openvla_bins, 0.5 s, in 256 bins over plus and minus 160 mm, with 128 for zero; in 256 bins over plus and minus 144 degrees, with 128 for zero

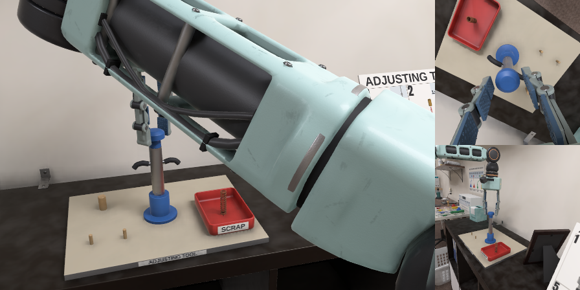R -117 -30 778, 0 92 39, -48 34 -81, 49. Camera 466, -1 -92 -38

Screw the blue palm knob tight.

128 128 128 128 80 108 91
